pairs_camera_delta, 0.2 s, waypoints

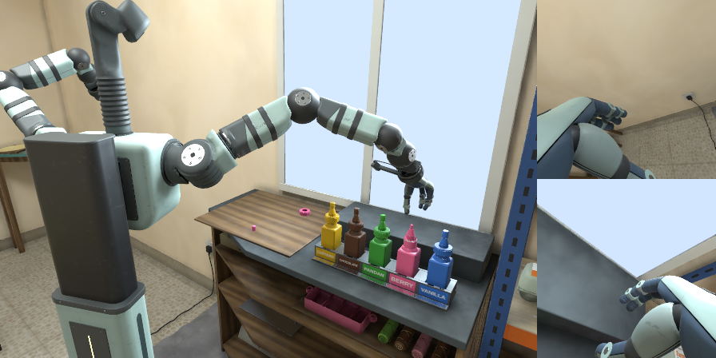R 419 83 998, 2 95 32, 88 -17 45, 52, tips 12 7 104, 20 72 106, 5 72 105, -8 34 55. L -594 -228 1343, 2 95 32, -10 32 -94, 81, tips 13 10 103, 18 -89 104, 3 -89 105, -11 -90 102. Base. Camera 593, -2 -95 -32

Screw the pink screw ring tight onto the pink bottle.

R: position x=-22 y=-6 z=+51 rotation rx=-0.1 ry=-4.3 rz=-1.4 grip=+1 thumb thumb_x=+0 thumb_y=+0 thumb_z=+0 index index_x=+0 index_y=+0 index_z=+0 middle middle_x=+0 middle_y=+0 middle_z=+0 ring ring_x=+0 ring_y=+0 ring_z=+0 | L: position x=+0 y=+0 z=+0 | base forward=+0 left=+0 turn_left=+0.0
